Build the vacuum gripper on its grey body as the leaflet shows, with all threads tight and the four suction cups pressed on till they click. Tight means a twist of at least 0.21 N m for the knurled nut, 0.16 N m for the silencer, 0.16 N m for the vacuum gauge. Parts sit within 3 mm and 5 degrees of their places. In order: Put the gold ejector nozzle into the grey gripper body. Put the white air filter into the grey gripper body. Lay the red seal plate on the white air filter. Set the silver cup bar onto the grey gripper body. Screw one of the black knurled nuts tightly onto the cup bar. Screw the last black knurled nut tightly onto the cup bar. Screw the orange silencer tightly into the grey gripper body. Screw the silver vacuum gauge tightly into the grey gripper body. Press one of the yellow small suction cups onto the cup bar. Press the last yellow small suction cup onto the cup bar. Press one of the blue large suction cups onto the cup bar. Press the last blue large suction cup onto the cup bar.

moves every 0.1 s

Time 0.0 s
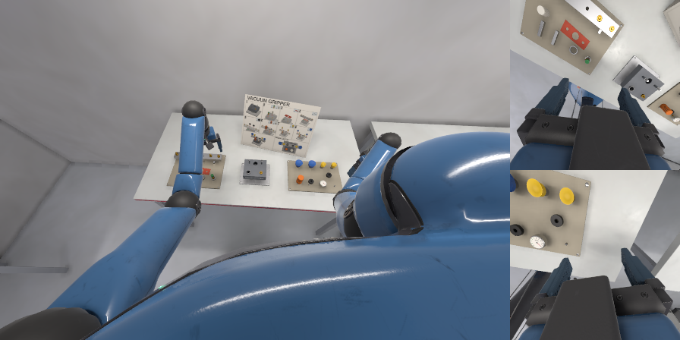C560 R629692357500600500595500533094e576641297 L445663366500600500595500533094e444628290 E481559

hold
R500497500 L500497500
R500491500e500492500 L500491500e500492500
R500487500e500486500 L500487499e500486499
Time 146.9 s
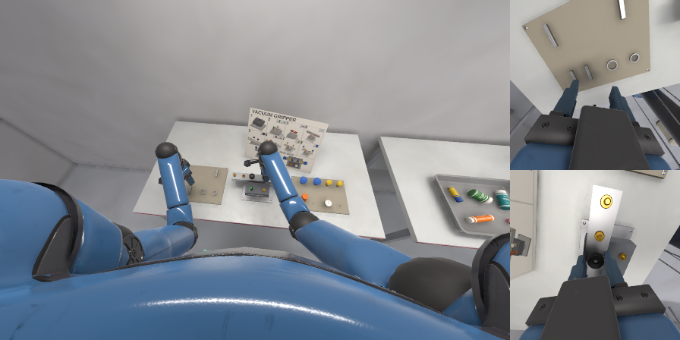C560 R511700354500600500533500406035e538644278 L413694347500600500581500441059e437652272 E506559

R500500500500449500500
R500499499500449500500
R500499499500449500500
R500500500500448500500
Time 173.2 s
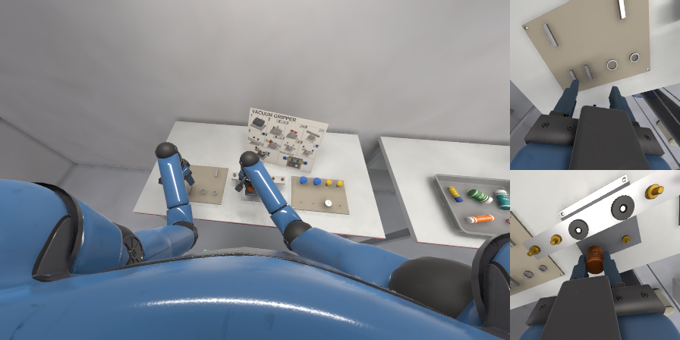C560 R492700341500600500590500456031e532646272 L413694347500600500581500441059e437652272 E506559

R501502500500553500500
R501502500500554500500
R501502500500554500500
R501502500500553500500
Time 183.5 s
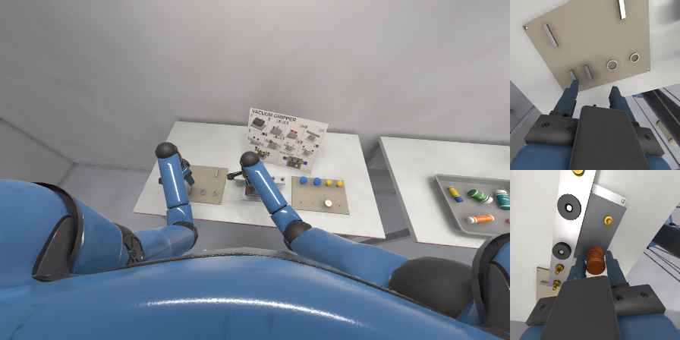C560 R492700341500600500550500413039e533646272 L413694347500600500581500441059e437652272 E506559

R500499500500448500500
R500499499500448500500
R500500500500449500500
R500500500500449500500
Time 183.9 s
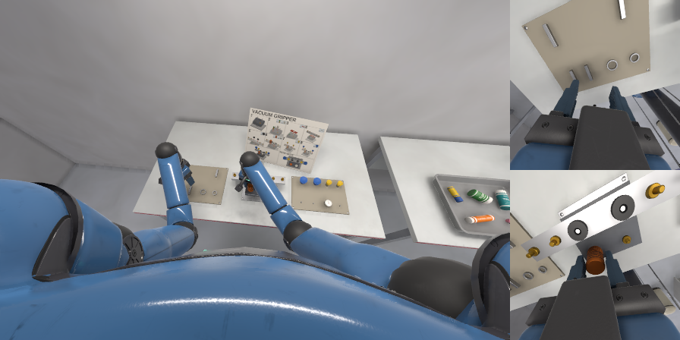C560 R492700341500600500596500474039e532646272 L413694347500600500581500441059e437652272 E506559

R500500500500449500500
R500500500500449500500
R500500500500449500500
R500499500500449500500
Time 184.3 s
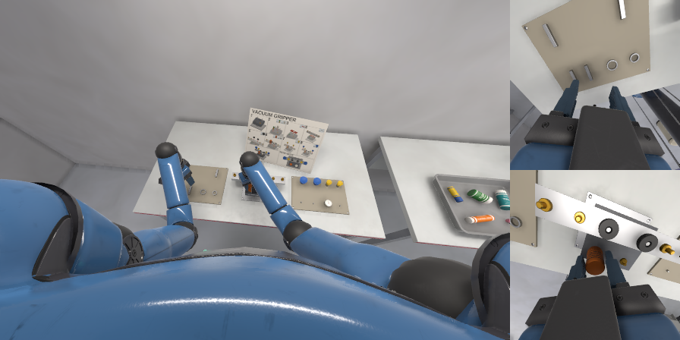C560 R492700341500600500587500549039e532646272 L413694347500600500581500441059e437652272 E506559

R500499499500448500500
R500500499500449500500
R500500500500449500500
R500500500500448500500
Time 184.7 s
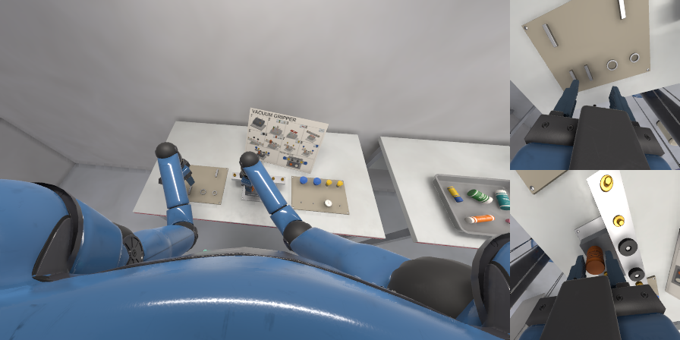C560 R492700341500600500527500596039e532646272 L413694347500600500581500441059e437652272 E506559

R500499500500448500500
R500500500500449500500
R500500500500449500500
R500500500500449500500
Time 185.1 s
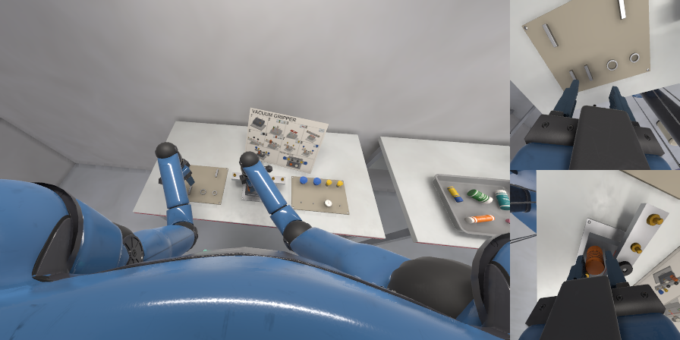C560 R492700341500600500452500587039e532646272 L413694347500600500581500441059e437652272 E506559

R500499500500449500500
R500499500500448500500
R500500500500448501500
R500500499500449501500
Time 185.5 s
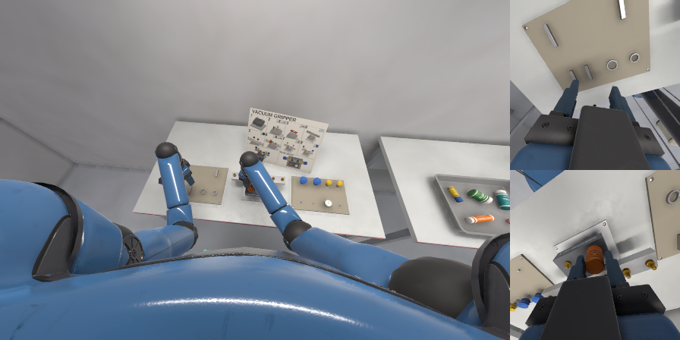C560 R492700341500600500404500528039e532646272 L413694347500600500581500441059e438652272 E506559

R501500499500449500500
R500500500500452500500
R500500500500470500500
hold
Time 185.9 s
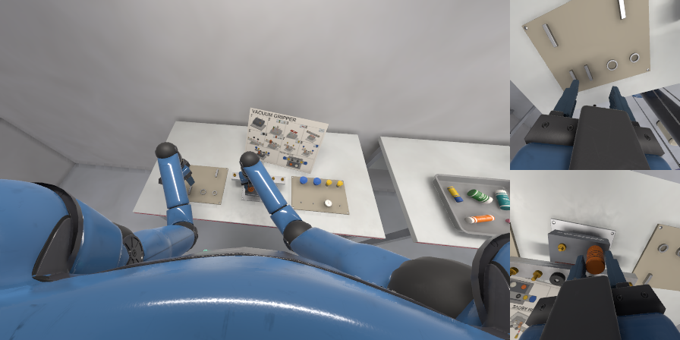C560 R492700341500600500404500473039e532646272 L413694347500600500581500441059e437652272 E506559

hold
hold
R500499500500500500462
hold
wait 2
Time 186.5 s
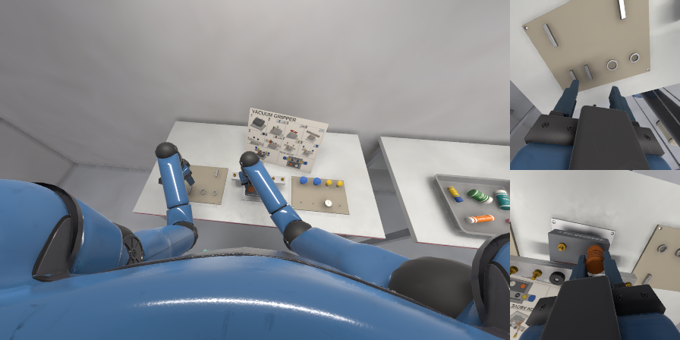C560 R492700341500600500404500473031e532646272 L413694347500600500581500441059e437652272 E506559

hold
hold
R500500500500513500500
R500500500500535500500
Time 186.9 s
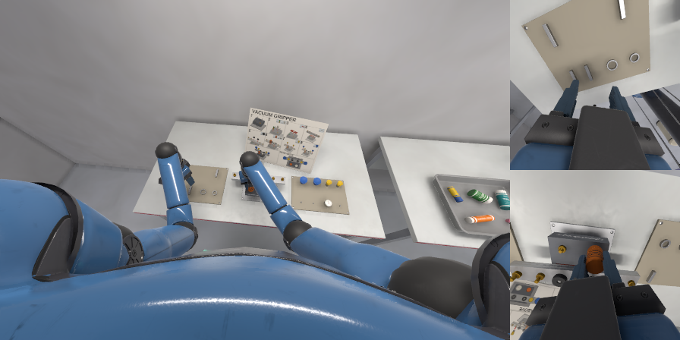C560 R492700341500600500401500487030e532646272 L413694347500600500581500441059e437652272 E506559

R500500499500550500500
R500500499500554500500
R500500500500554500500
R500500500500555500500
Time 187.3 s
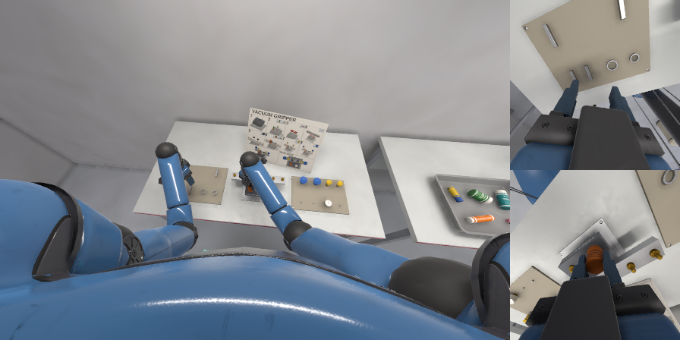C560 R492700341500600500423500564030e532646271 L413694347500600500581500441059e437652272 E506559

R500500500500556500500
R500500500500555500500
R500500500500555500500
R500500500500555500500
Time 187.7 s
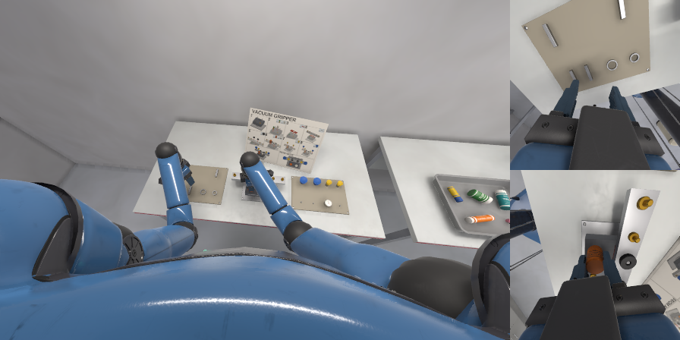C560 R492700341500600500496500600030e533646271 L413694347500600500581500441059e437652272 E506559

R500500500500555500500
R499500500500555500500
R499500500500555500500
R500500500500555500500
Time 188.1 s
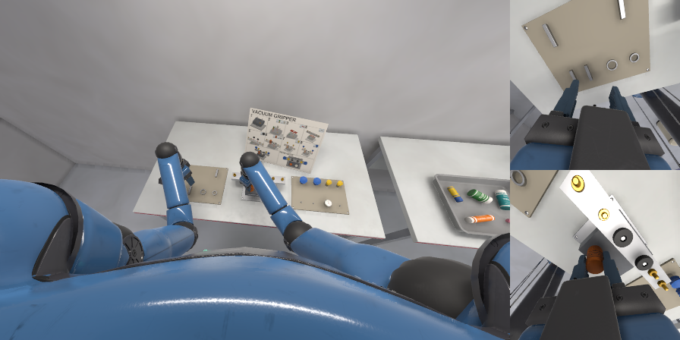C560 R492700340500600500571500570030e532647271 L413694347500600500581500441059e437652272 E506559

R500500501500555500500
R500500501500555500500
R500500501500555500500
R500500501500556500500
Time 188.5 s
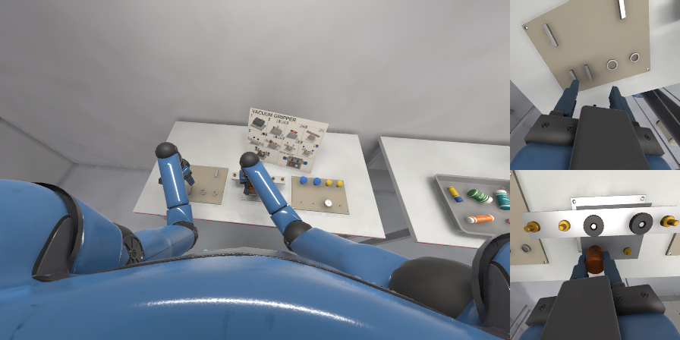C560 R492700341500600500600500494030e533647272 L413694347500600500581500441059e438652273 E506559

R500500501500555500500
R500500501500555500500
R500500501500555500500
R500500501500555500500
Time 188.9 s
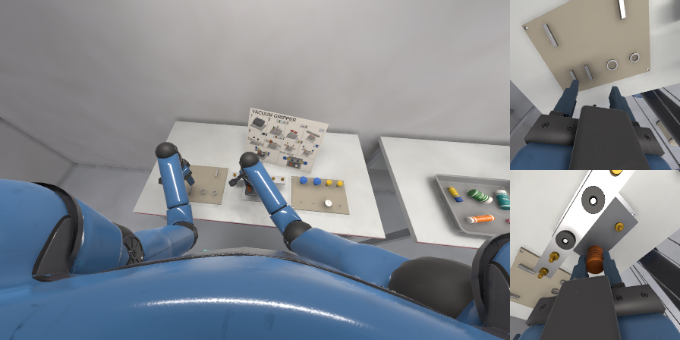C560 R492700341500600500562500422030e532646272 L413694347500600500581500441059e438652272 E506559

R501500501500555500500
R501500501500555500500
R501500500500556500500
R501500500500556500500
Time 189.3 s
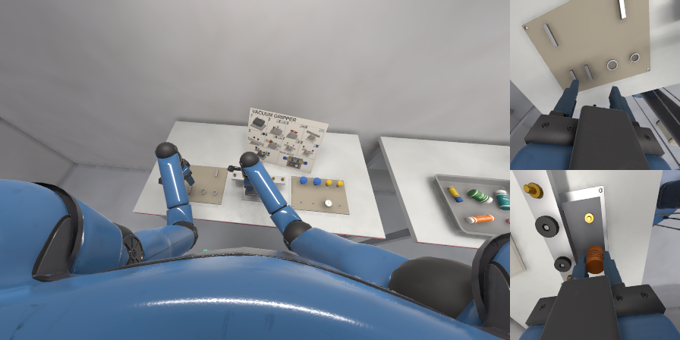C560 R492700341500600500483500401030e533646272 L413694347500600500581500441059e438652272 E506559

R501500500500555500500
R501500500500555500500
R501500500500543500500
R501500500500520500500
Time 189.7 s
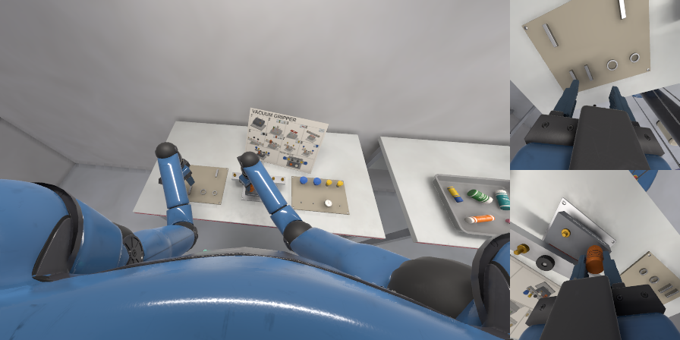C560 R492701341500600500424500435030e533646272 L413694347500600500581500441059e438652272 E506559

R501500500500505500500
hold
hold
R500500500500500500510
R501500500500500500508
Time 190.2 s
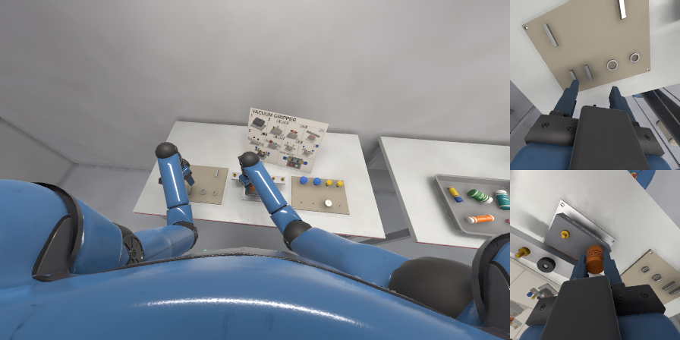C560 R492701341500600500423500436030e533646272 L413694347500600500581500441059e438652272 E506559

hold
R500500500
R499500499500488500500
R499500499500466500500
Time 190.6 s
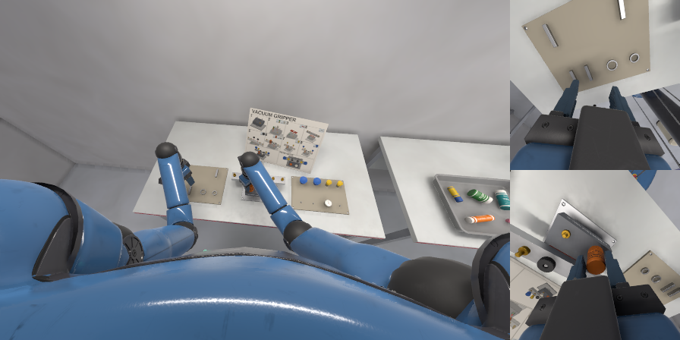C560 R492701341500600500428500431038e532646272 L413694347500600500581500441059e437652272 E506559

R500499500500452500500
R500499500500448500500
R500500500500448500500
R500500500500448501500
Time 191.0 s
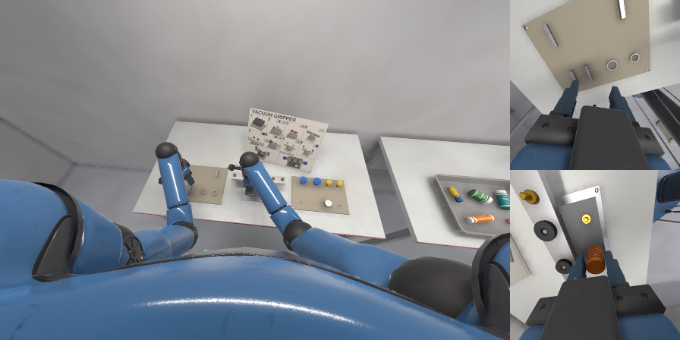C560 R492701341500600500496500400038e532646272 L413694347500600500581500441059e437652272 E506559

R500500500500448501500
R500500500500447500500
R500500499500448500500
R500499499500448500500
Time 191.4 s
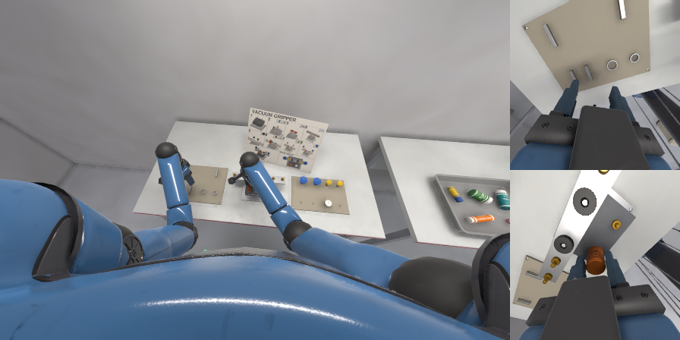C560 R492701341500600500568500427038e532646271 L413694347500600500581500441059e437652272 E506559

R501499500500448500500
R500500500500448500500
R500500500500448500500
R500500500500447500500
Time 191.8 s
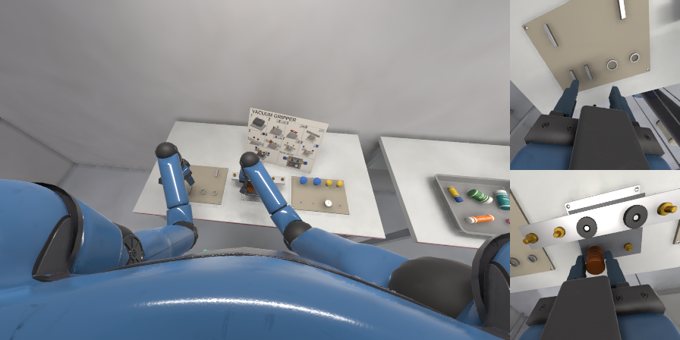C560 R492701341500600500600500497038e532646272 L413694347500600500581500441059e437652272 E506559

R500499500500447500500
R500499500500448500500
R500500500500448500500
R500500500500448500500
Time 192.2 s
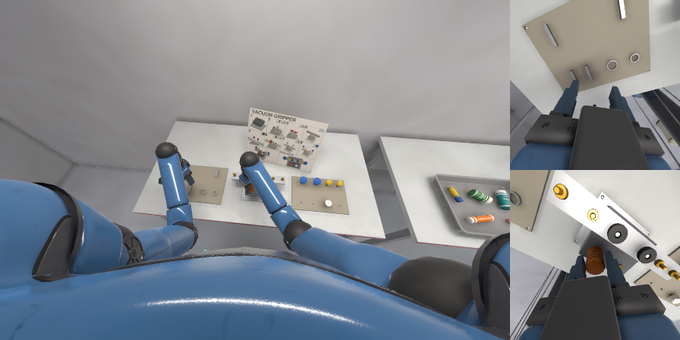C560 R492701341500600500572500570038e532646272 L413694347500600500581500441059e437652272 E506559

R500500500500448500500
R500499500500447500500
R500499499500447500500
R500500499501448500500
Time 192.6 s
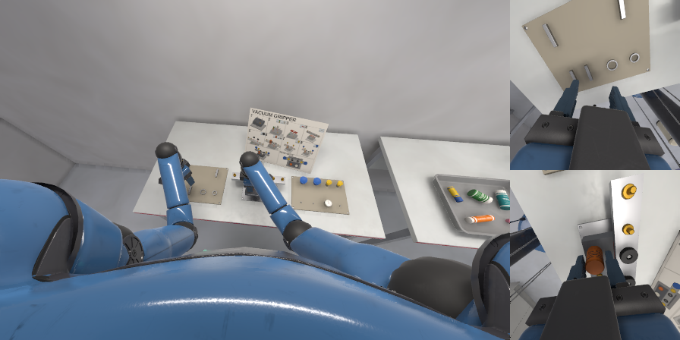C560 R492700341500600500500500600038e532646272 L413694347500600500581500441059e437652272 E506559

R500500500500448500500
R500500500500448500500
R500500500500448500500
R500500500500448500500
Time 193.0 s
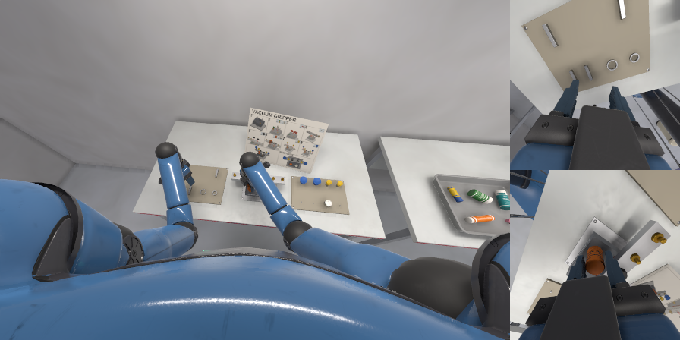C560 R492701341500600500429500570038e532646272 L413694347500600500581500441059e437652272 E506559

R500499500500459500500
R501499500500480500500
hold
R500500499
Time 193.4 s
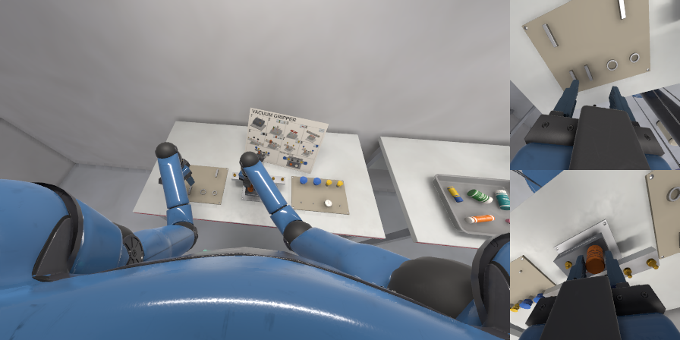C560 R492701341500600500408500539038e532646272 L413694347500600500581500441059e437652272 E506559

hold
hold
R500500500500500500462
hold
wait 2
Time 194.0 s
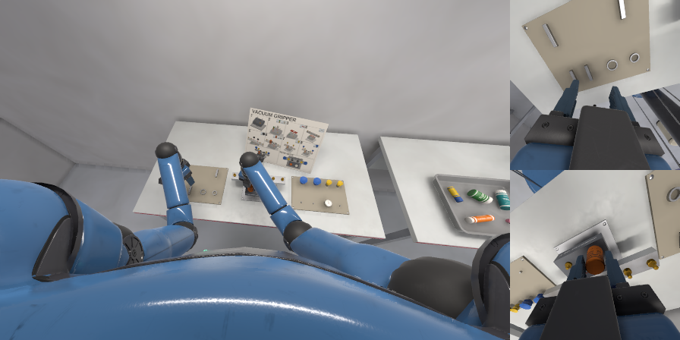C560 R492701341500600500408500539038e532646271 L413694347500600500581500441059e437652272 E506559

hold
hold
R500500500500504500500
R500500500500521500500
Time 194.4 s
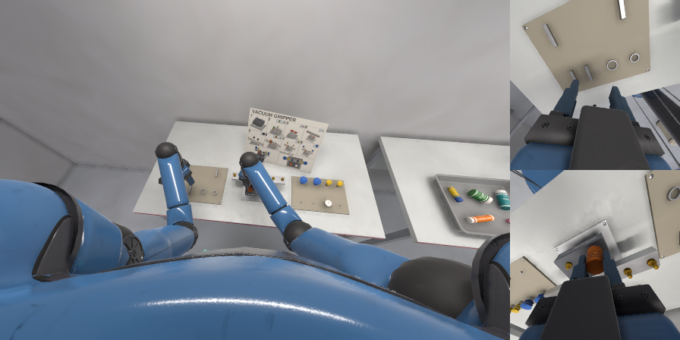C560 R492701341500600500409500541031e532646271 L413694347500600500581500441059e437652272 E506559

R500500500500540500500
R500500500500548500500
R500500500500550500500
R500500500500550500500
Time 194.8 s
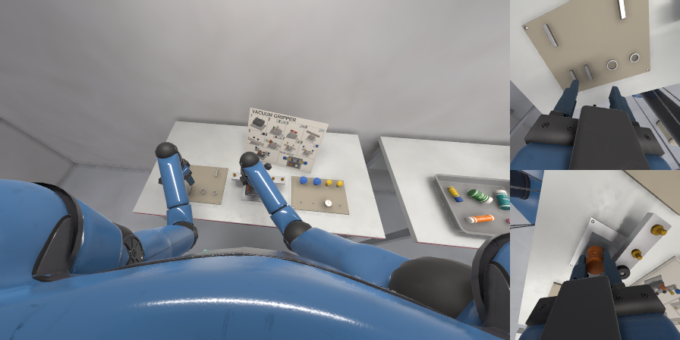C560 R492701341500600500446500584031e532646272 L413694347500600500581500441059e437652272 E506559

R500500500500550500500
R500500500500550500500
R500500500500550500500
R500500500500550500500
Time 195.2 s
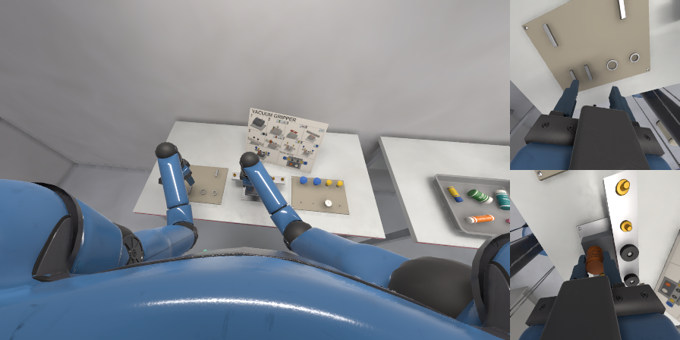C560 R492701341500600500528500596031e532646272 L413694347500600500581500441059e437652272 E506559

R500500500500550500500
R500500500500550500500
R500500500500551500500
R500500500500552500500
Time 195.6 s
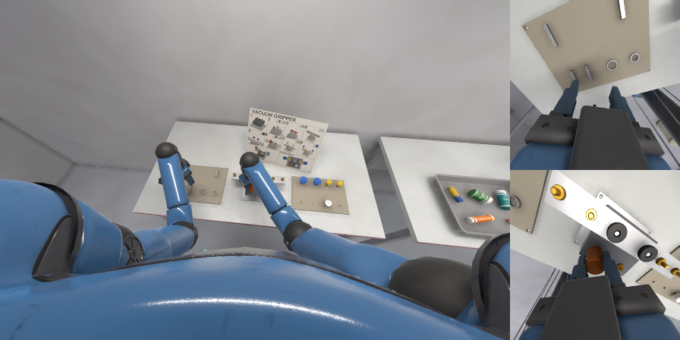C560 R492701341500600500585500552031e532646271 L413694347500600500581500441059e437652272 E506559

R500500500500549500500
R500500500500531500500
R500500500500513500500
hold
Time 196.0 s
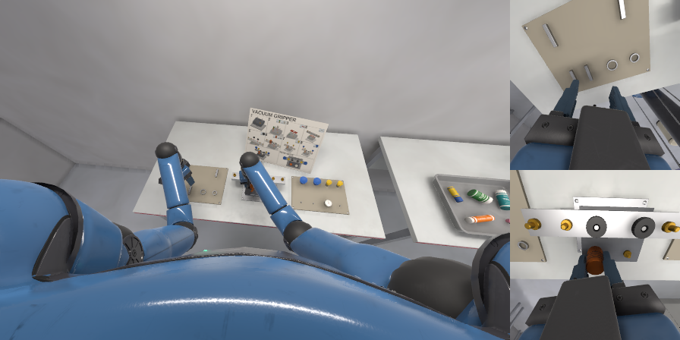C560 R492701341500600500599500510031e532646271 L413694347500600500581500441059e437652272 E506559

hold
R500500500500502500510
R500500500500502500508
hold
hold
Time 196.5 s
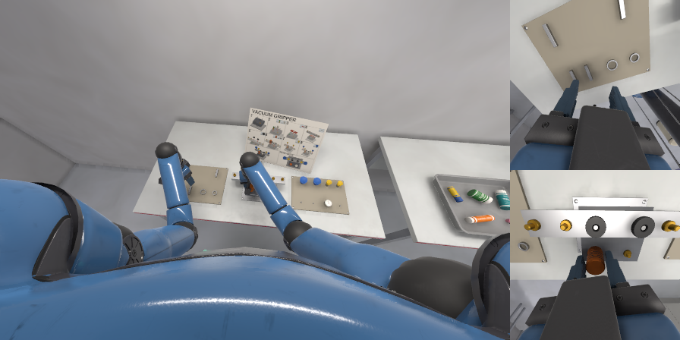C560 R492701341500600500600500509041e532646272 L413694347500600500581500441059e437652272 E506559

hold
hold
R500499499
hold
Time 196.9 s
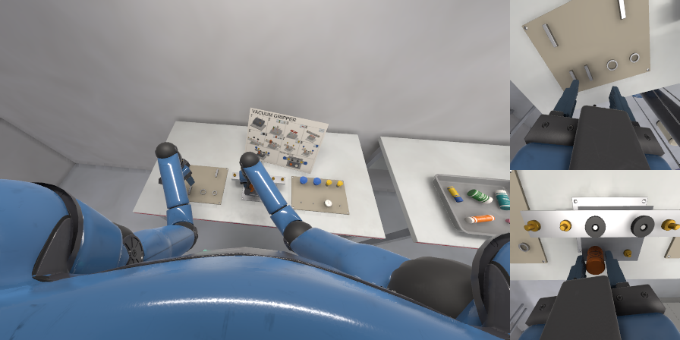C560 R492701340500600500600500508039e532646271 L413694347500600500581500441059e437652272 E506559

hold
hold
R500490500500500500518
R503480500500499500500
R516478498500495500500
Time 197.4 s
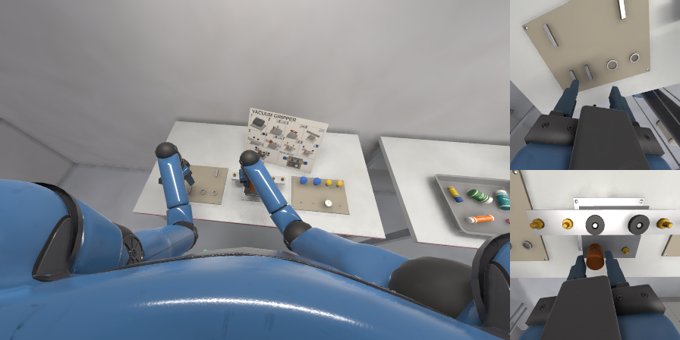C560 R493696340500600500600500508040e533646271 L413694347500600500581500441059e438652272 E506559

R531482495500489500500
R541490493500485500500
R546497492500483500500
R548501492499483499500
